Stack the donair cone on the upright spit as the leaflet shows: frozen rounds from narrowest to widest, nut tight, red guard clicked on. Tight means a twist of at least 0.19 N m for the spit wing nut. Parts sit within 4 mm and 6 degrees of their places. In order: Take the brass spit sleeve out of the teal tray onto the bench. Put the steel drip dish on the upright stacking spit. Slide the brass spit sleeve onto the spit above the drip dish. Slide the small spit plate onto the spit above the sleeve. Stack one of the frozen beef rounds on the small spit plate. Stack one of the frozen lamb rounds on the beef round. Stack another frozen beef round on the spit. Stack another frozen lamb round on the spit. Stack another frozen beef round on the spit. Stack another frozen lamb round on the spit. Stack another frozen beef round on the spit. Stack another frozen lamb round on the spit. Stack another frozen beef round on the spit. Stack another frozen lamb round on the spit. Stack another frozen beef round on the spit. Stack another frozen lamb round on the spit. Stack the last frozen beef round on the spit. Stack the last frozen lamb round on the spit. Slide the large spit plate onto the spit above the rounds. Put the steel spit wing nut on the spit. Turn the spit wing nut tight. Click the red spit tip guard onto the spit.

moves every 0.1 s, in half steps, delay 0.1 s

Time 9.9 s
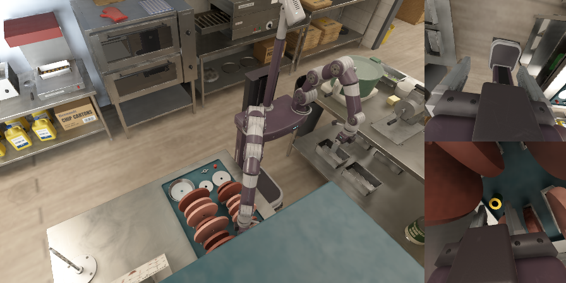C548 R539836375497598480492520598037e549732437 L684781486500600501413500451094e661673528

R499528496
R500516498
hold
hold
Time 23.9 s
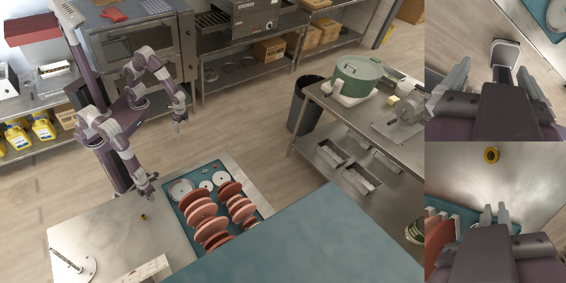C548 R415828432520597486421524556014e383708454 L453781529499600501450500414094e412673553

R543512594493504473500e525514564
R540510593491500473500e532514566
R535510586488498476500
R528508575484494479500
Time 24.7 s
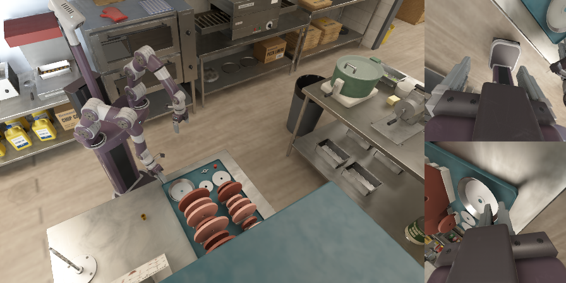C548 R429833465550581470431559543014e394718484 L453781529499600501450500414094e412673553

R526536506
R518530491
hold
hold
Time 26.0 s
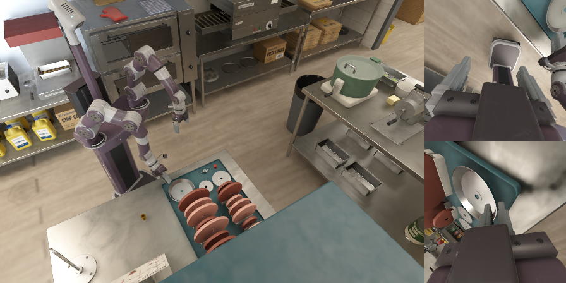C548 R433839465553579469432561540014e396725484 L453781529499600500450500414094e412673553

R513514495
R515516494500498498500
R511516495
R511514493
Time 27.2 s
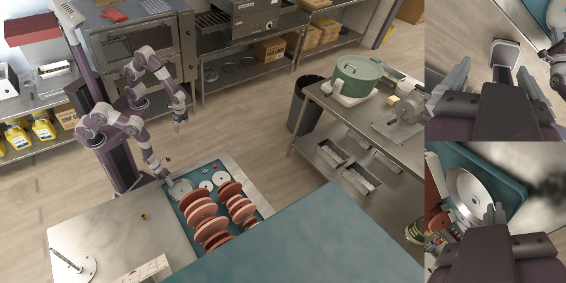C548 R438845463553579469432562539004e398731482 L453781529499600500450500414094e412673553

R498492500
R498462500
R500428500
R500404500
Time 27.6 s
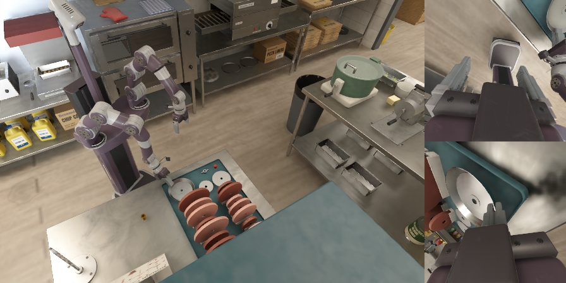C548 R438840463553579470431561539004e396724483 L453781529499600500450500414094e412673553

R500394498
R501392498
R503392497
R501392498
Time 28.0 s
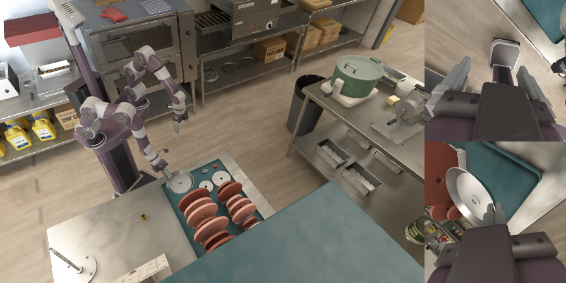C548 R437820463553579470431561539004e391708483 L453781529499600500450500414094e412673553

R499392496498502499500
R492398477495508495500
R485408456492516492500
R474432432489524490500
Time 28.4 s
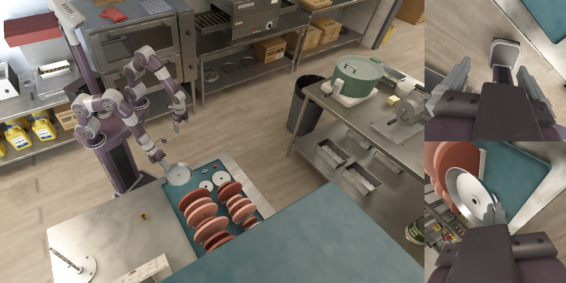C548 R436795460553578466434563541004e377686483 L453781529499600500450500414094e412673553

R468452415487530489500
R462462409486532487500
R458464408485534489500
R454464411485534491500
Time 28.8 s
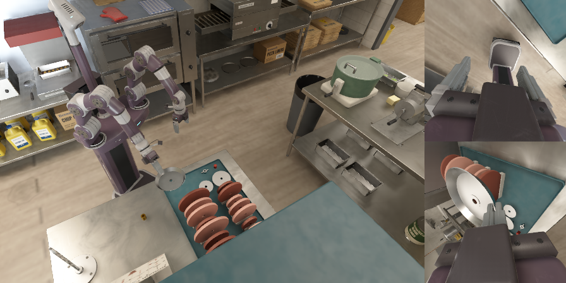C548 R430787445550571451447570548004e373683480 L453781529499600500450500414094e412673553

R452464411485534491500
R448464412488536493500
R445466415491538496500
R444466417491536498500
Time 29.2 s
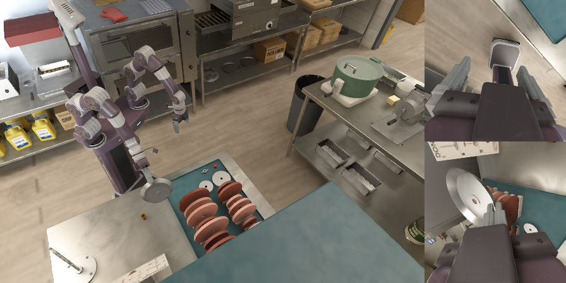C548 R419779423537564432466577554004e369680474 L453781529499600500450500414094e412673553

R442466418491536498500
R440466420491538498500
R437466423494538500500
R435468426496536499500
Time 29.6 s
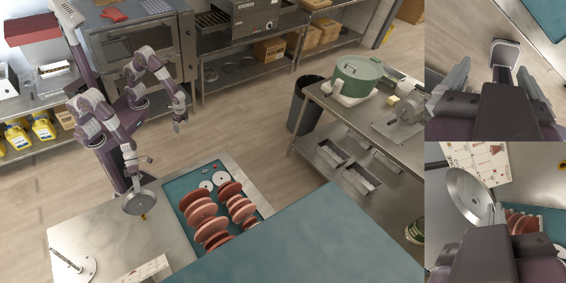C548 R408773407519561423481579558004e367679470 L453781529499600500450500414094e412673553

R434468426496536499500
R430468429498538500500
R429468432500538500500
R429468434502536500500
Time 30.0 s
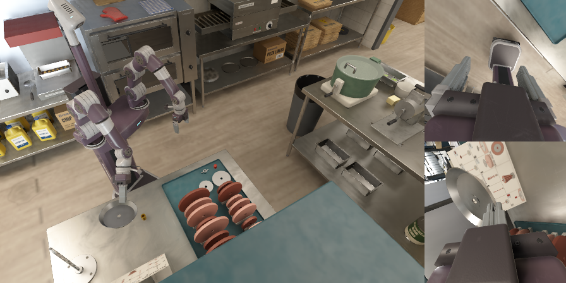C548 R392767389495562422500578562004e363677462 L452781528499600500450500414094e412673553

R427468434504536499500
R424470437503536497500
R422470439505536497500
R421468442507534496500
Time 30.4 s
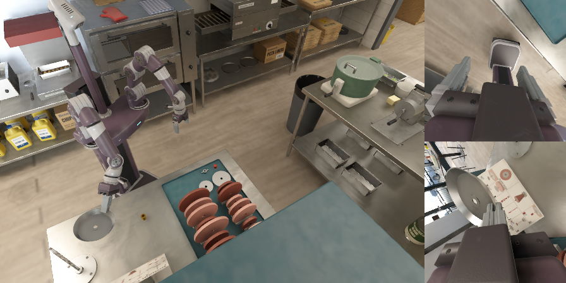C548 R378762376478566428516575564004e360677457 L452781528499600500450500414094e412673553

R419468442507534496500
R415468443507534494500
R416468445508532492500
R416472447510532489500
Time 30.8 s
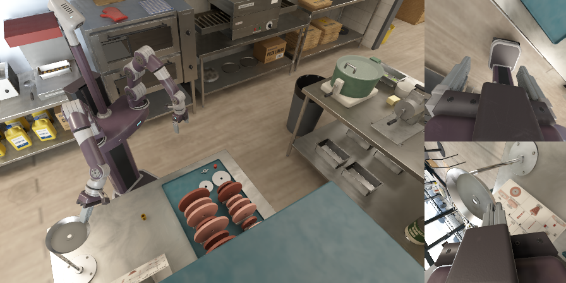C548 R361756363464572441536569563004e355678448 L452781528499600500450500414094e412673553

R422480452508528490500
R449510470503518495500
R477534489500508500500
R494526501
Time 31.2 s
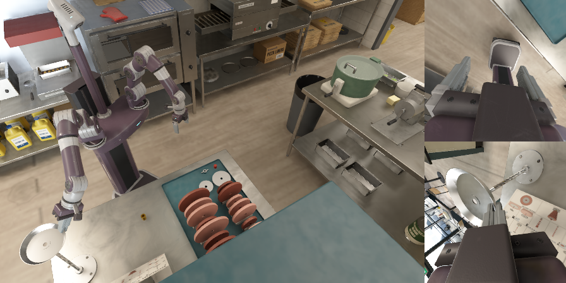C548 R345756352459579455553561559004e350683438 L452781528499600501450500414094e412673553

hold
hold
hold
hold
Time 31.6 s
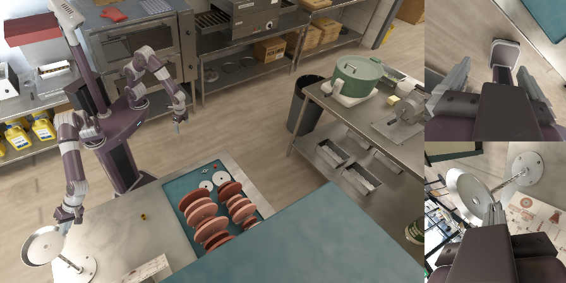C548 R345759352459579455553561559004e350684438 L453781528499600501450500414094e412673553

hold
hold
R500494506
hold
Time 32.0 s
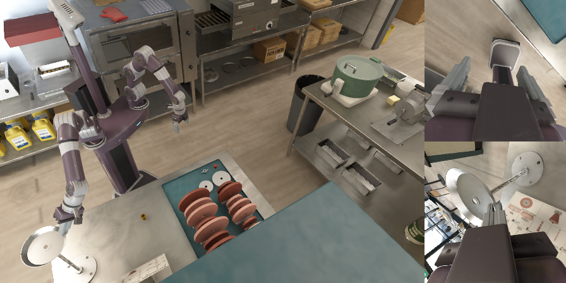C548 R345759352459579455553561559004e350684438 L452781528499600501450500414094e412673553

hold
R499496502
hold
R500504502498500499500
R507518502499500496500
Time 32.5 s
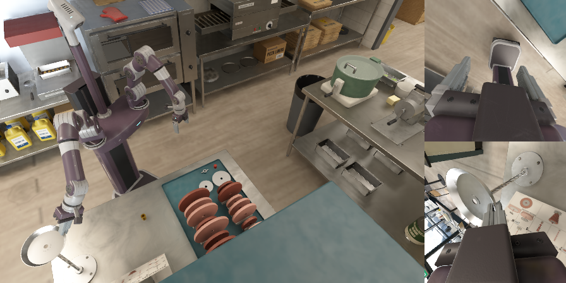C548 R345759353459579455553561559004e350684438 L452781528499600501450500414094e412673553

R507534504501500496500
R503544503
R500560502
R499582504498500500500
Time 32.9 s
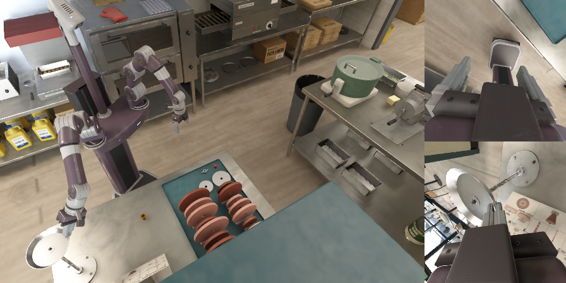C548 R346768352461581456555559559004e351688434 L452781528499600501450500414094e412673553

R499596504
R500602506
R501604506
R501602504
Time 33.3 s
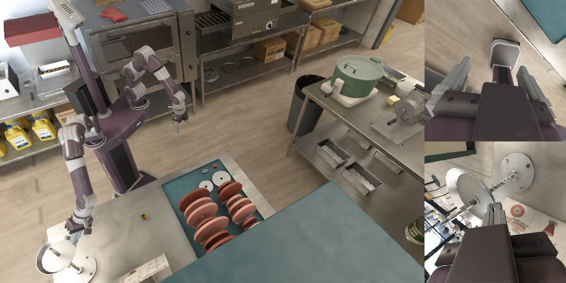C548 R346787352461581456555559559004e353696428 L452781528499600501450500414094e412673553

R501602504
R500602506
R501600504
R501598504
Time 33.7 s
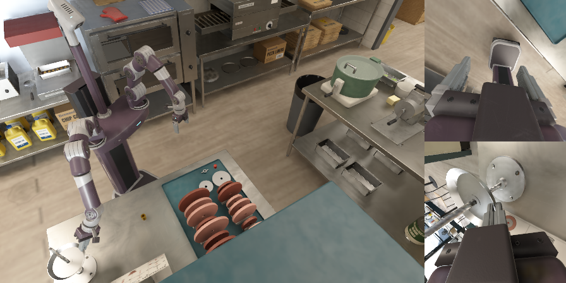C548 R346814352461581456555559559004e356717420 L452781528499600501450500414094e412673553

R500588506
R499570504
R499554504
R501544506498500500500
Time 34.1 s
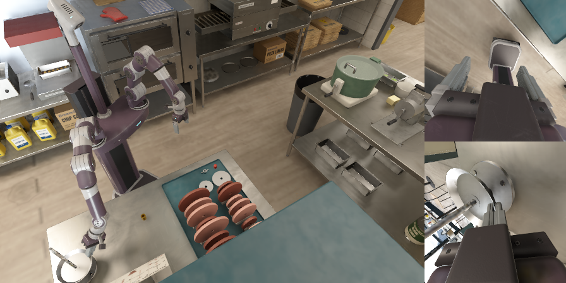C548 R346832352461581456555559559004e357732417 L452781528499600501450500414094e412673553

R501530504
R499512504
hold
hold
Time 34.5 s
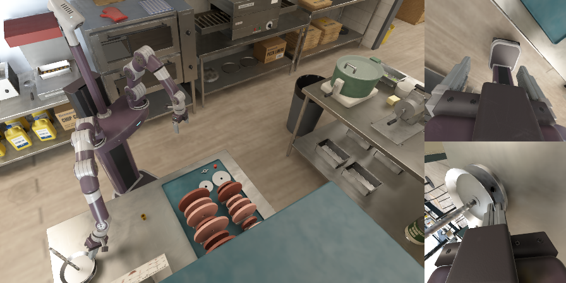C548 R346838352461580455555559559004e357736417 L452781528499600501450500414094e412673553

R499496504500500498510
hold
R501498504500500500500
hold
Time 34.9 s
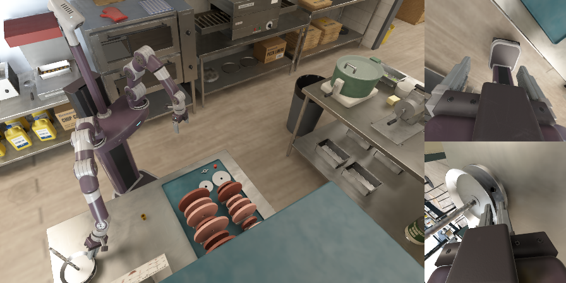C548 R346838353462581455555559559014e356736417 L452781528499600501450500414094e412673553

R504486507
R513464519
R529446534502498501523
R543440547505492505500
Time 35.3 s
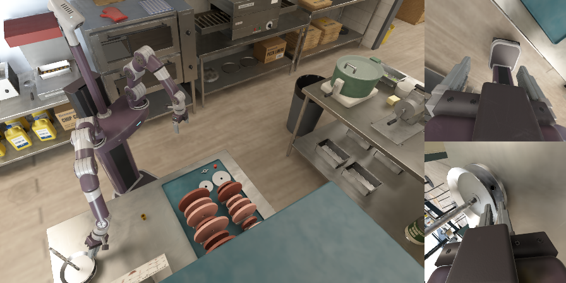C548 R349834355462581455555559559029e359729419 L452781528499600501450500414094e412673553

R552452551509484510500
R554478548512476515500
R553496544515472517500
R553500544517470518500
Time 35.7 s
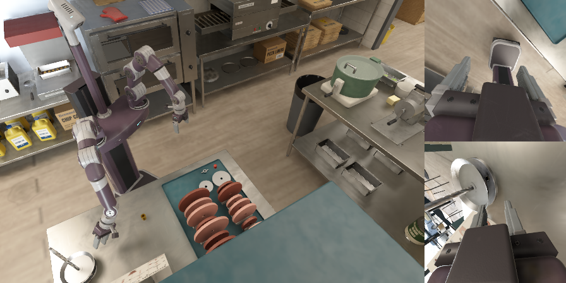C548 R360826365462580455540559570037e367722425 L452781529499600501450500414094e412673553

R553500544517470518500
R551500547515470517500
R549498547515470517500
R547498548515470517500
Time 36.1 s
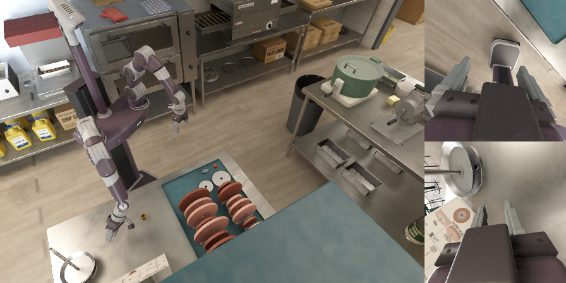C548 R372827375461580455515554583037e376721430 L452781528499600501450500414094e412673553

R547500548517470516500
R545500546517470516500
R545500546515470517500
R544500549515470519500
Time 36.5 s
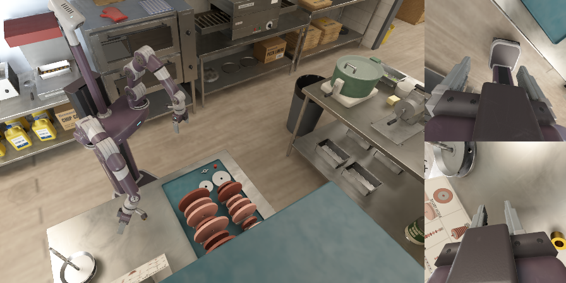C548 R383827385461580455488544589037e384720436 L452781528499600501450500414094e412673553

R544500549517470518500
R542500549517472516500
R540500550515472517500
R539500548515472519500
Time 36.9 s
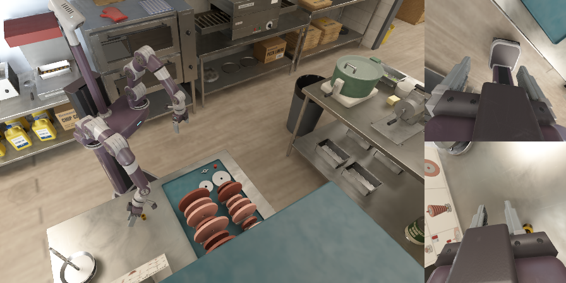C548 R392827396460580456462530588037e392721444 L453781528499600501450500414094e412673553

R537500548517472518500
R537500548517472518500
R537500548517472518500
R533502549515472519500
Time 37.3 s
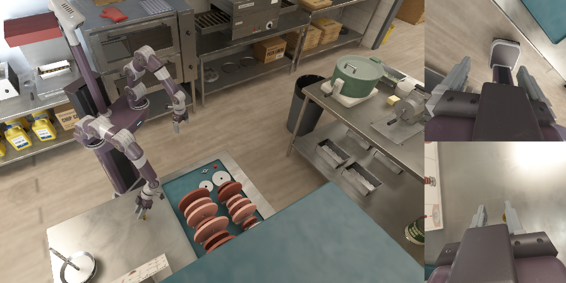C548 R400828405458579456443515581037e397722449 L453781529499600501450500414094e412673553

R524516535512478513500
R503540514508488506500
R494542500
R493522498502498500500
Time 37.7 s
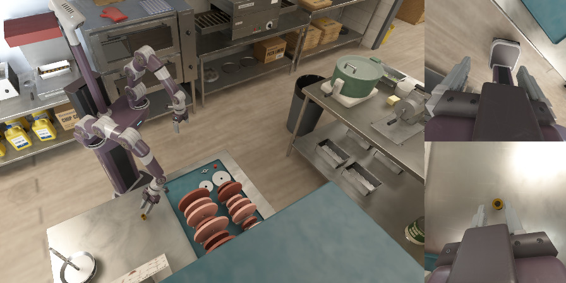C548 R405833413457579456430501571037e401729453 L453781529499600500450500414094e412673553

hold
hold
hold
R493512498498502500500
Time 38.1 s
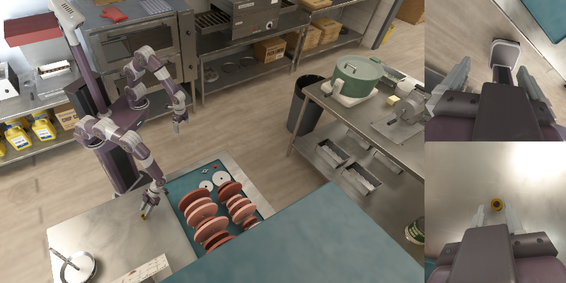C548 R405835412457579456429501570037e401729453 L452781529499600500450500414094e412672553

R488526495499502502500
R488530493
R492528494
R490526494
